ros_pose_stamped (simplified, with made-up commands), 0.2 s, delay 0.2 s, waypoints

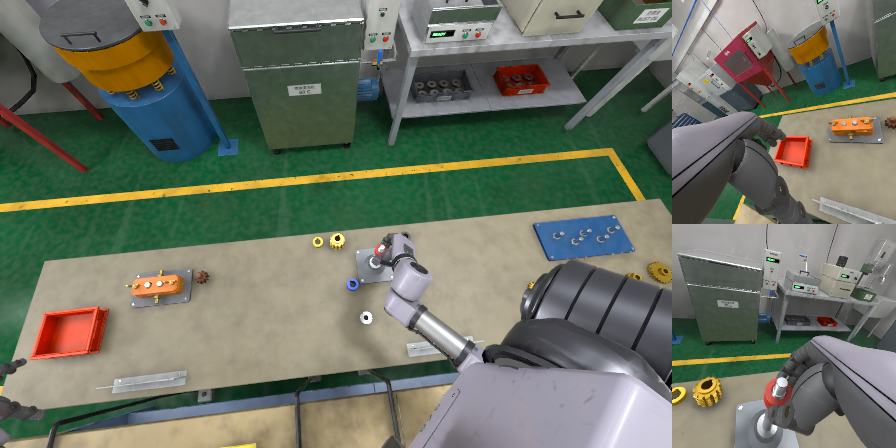R 291 -347 174, 36 11 -93, 29 -96 -1, 31, tips 15 24 124, 23 70 125, 5 68 125, -12 43 56, -28 40 51. L 592 425 359, 0 0 -100, -100 0 0, 96, tips 15 12 123, 26 -105 124, 5 -106 125, -16 -106 122, -40 -102 103. Base. Camera 201 -43 990, 29 -30 -91, -72 -69 0
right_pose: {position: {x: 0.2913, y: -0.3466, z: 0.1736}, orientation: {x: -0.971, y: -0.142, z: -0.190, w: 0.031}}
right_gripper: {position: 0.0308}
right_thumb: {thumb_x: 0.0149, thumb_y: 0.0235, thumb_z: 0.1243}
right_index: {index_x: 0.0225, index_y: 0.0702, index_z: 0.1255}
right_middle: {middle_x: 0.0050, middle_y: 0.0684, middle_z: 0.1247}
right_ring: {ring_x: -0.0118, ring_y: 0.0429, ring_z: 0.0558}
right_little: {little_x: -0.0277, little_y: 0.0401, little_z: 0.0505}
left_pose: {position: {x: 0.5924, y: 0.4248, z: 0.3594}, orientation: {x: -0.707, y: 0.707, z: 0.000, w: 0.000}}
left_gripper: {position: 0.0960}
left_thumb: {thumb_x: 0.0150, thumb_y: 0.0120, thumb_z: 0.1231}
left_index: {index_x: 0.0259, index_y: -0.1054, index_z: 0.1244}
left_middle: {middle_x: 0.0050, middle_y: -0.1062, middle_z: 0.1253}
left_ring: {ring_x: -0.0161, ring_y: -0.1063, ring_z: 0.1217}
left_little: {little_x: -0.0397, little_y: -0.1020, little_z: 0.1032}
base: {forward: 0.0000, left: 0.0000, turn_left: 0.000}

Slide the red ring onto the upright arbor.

right_pose: {position: {x: 0.2914, y: -0.3465, z: 0.1214}, orientation: {x: -0.971, y: -0.142, z: -0.190, w: 0.031}}
right_gripper: {position: 0.0161}
right_thumb: {thumb_x: 0.0176, thumb_y: 0.0460, thumb_z: 0.1181}
right_index: {index_x: 0.0216, index_y: 0.0575, index_z: 0.1225}
right_middle: {middle_x: 0.0050, middle_y: 0.0596, middle_z: 0.1217}
right_ring: {ring_x: -0.0116, ring_y: 0.0423, ring_z: 0.0562}
right_little: {little_x: -0.0272, little_y: 0.0389, little_z: 0.0518}
left_pose: {position: {x: 0.5925, y: 0.4246, z: 0.3593}, orientation: {x: -0.707, y: 0.707, z: 0.000, w: 0.000}}
base: {forward: -0.0001, left: -0.0003, turn_left: 0.000}
